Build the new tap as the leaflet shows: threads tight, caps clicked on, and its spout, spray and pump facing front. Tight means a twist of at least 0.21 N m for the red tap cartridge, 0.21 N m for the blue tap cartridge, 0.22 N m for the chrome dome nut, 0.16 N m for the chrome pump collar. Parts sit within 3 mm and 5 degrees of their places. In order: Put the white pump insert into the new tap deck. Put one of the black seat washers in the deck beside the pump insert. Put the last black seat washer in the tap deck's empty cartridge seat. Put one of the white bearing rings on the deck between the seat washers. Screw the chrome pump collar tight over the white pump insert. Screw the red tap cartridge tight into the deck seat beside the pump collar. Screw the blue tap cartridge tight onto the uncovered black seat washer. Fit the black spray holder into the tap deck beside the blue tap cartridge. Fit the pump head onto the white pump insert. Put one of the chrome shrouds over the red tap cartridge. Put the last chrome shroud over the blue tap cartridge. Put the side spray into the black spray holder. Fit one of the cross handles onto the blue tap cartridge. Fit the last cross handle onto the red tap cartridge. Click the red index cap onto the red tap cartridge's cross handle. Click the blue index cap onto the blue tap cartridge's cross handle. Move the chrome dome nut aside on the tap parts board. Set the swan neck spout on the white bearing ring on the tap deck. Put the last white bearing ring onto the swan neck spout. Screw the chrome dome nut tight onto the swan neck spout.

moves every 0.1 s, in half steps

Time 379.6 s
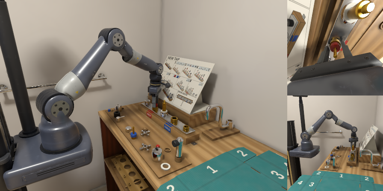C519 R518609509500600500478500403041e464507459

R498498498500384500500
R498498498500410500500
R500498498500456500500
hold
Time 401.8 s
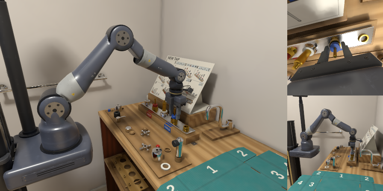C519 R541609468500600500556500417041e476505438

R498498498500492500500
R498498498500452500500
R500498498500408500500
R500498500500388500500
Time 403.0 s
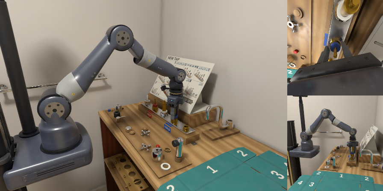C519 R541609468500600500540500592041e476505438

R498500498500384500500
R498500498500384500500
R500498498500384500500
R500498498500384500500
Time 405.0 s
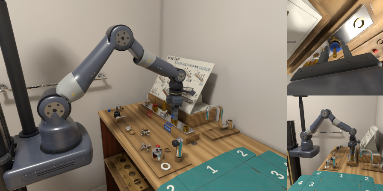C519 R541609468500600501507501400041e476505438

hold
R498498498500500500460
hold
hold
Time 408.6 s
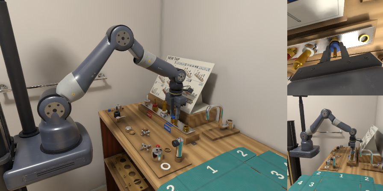C519 R541609468500600500556500417030e476505438

R498498498500500500511
hold
hold
hold
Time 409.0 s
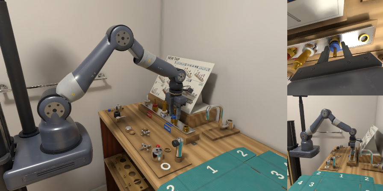C519 R541609468500600500555500417041e476505438

R500500500500474500500
R500500498500426500500
R498498498500394500500
R498498498500386500500
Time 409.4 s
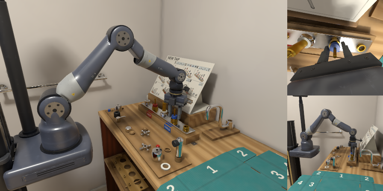C519 R541610468500600500588500452041e476505438

R498498500500384500500
R498498498502384500500
R500498498502384500500
R500498498500384500500
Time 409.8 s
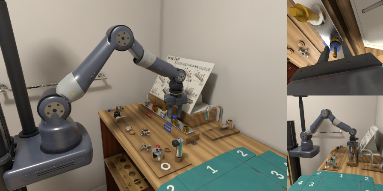C519 R541610468500600500593500538041e476505438

R498498498500386500500
R498498498500384500500
R498498498500382500500
R498500500500382500500
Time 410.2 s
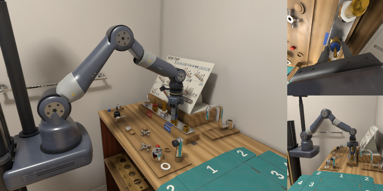C519 R541609468500600500530500595041e476505438

R498500500500384500500
R500498498500382500500
R500498498500382500500
R498498498502386500500
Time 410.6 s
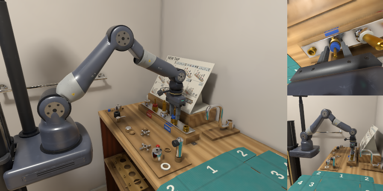C519 R541610468500600500445500583041e476505439

R498498498500386500500
R498498498500384500500
R498498500500382500500
R500498498500384500500
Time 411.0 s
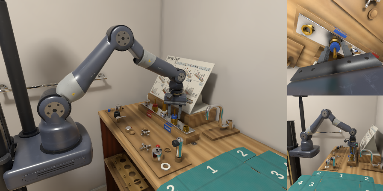C519 R541610468500600500402500522041e476505439

R500498498500384500500
R498500498500382500500
R498500498500384500500
R498498498500382500500
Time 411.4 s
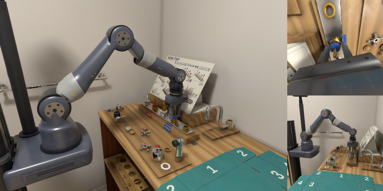C519 R541610468500600500429500429041e476505439

R498498498502384500500
R498498498502382500500
R500498498500412500500
R500498500500460498500
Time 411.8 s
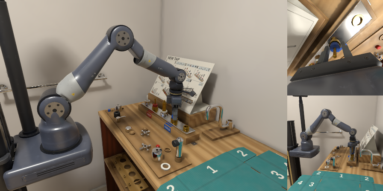C519 R541610468500600500502500400041e476505438

R498498500500490498500
hold
hold
R498498498500500500460
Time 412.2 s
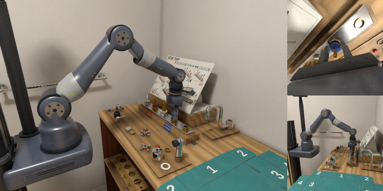C519 R541609468501600500507500400041e476505439

hold
hold
R500500498
hold
hold
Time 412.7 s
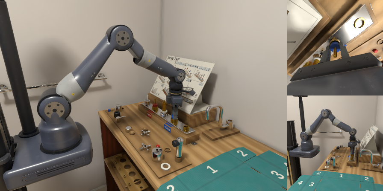C519 R541609468500600500507500400030e476505439

R500500498500528500500
R500500498502574500500
R500500498502606500500
R500500498500614500500
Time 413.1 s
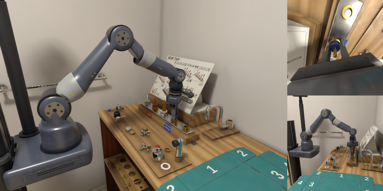C519 R541609468500600500450500413030e476505439

R500500498500618500500
R500500498502616500500
R498500498500618500500
R498500498500616500500
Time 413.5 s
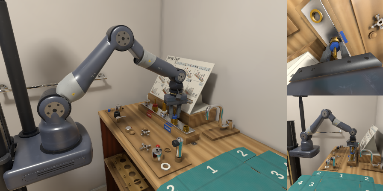C519 R541610468500600500401500484030e476505439

R498500496500618500500
R498500496500614500500
R498500496500614500500
R498500496500616500500
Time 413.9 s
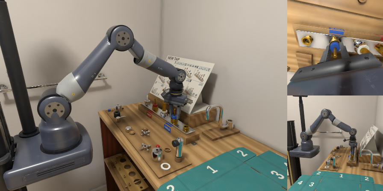C519 R541610468500600500425500566030e476505438

R498500496500616500500
R498500498500616500500
R498500498500616500500
R498500498500616500500
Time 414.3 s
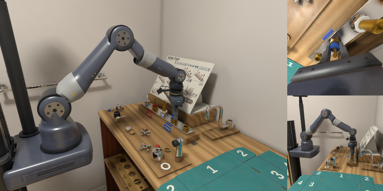C519 R541610468500600500504500600030e476505438

R496500498500616500500
R496500498500616500500
R498500498500616500500
R498500498500616500500
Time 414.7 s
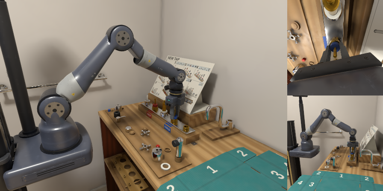C519 R541610468501600500572500569030e476505438

R498500498500616500500
R498500498500616500500
R498500500500618500500
R498500500500618500500
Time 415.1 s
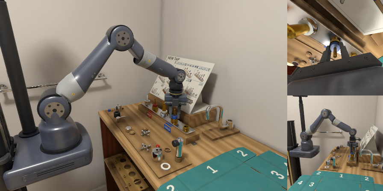C519 R541610468500600500597500477030e476505439

R498500500500616500500
R498500500502616500500
R498500498502590500500
R498500498500544500500
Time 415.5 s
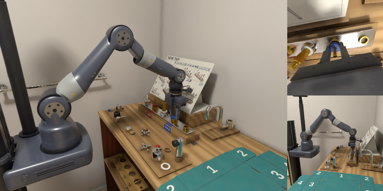C519 R541610468500600500557500418030e476505439

R500500498500512500500
hold
hold
R500500498500500500511
hold
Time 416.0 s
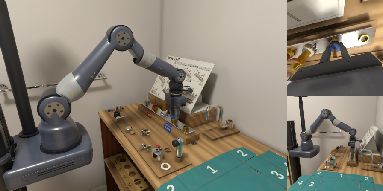C519 R541610468500600500556500417030e476505439

hold
R498498500
R498496500500474500500
R498498498500428500500
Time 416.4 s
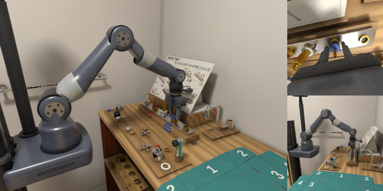C519 R541610468500600500562500422041e476505439

R498498498500396500500
R498498498500386500500
R498498498500386500500
R500498498500386500500
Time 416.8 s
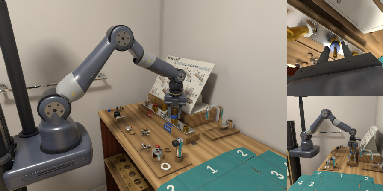C519 R541610468500600500600500492041e476505439

R500498498500384500500
R498498498500386500500
R498498500500386500500
R498498500500386502500
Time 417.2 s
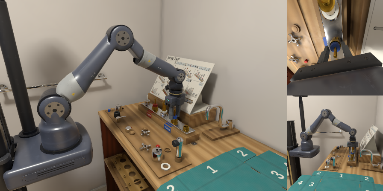C519 R541610468501600500570500572041e476505439

R498500498500386502500
R500500498500386500500
R498498498500386500500
R498498498500384500500
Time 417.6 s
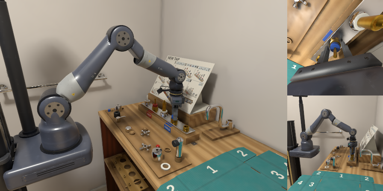C519 R541610468500600500490500600041e476505439

R498498498500386500500
R498498498500386500500
R498498500500384500500
R500498500500384500500
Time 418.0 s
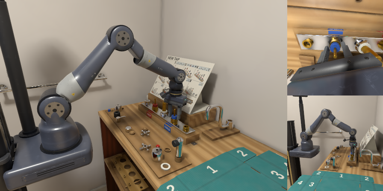C519 R541610468500600500417500556041e476505439

R500500498500386500500
R498500498500388500500
R498498498500384500500
R498498498500384500500
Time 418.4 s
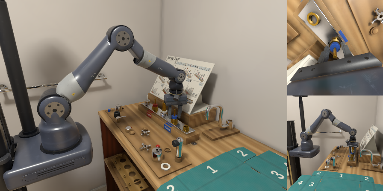C519 R541610468500600500404500472041e476505439

R498498498500386500500
R500498498500386500500
R500498498500412500500
R498498498500456500500
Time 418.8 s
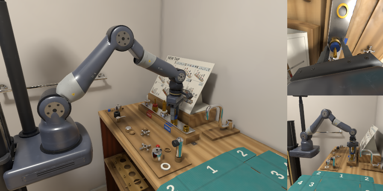C519 R541610468500600500452500412041e476505439

hold
hold
hold
R500500498502500500460
hold
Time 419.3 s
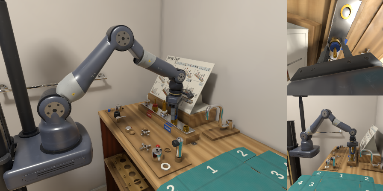C519 R541610468500600500456500410041e476505438

R498498498
hold
hold
hold
R498498498500526500500
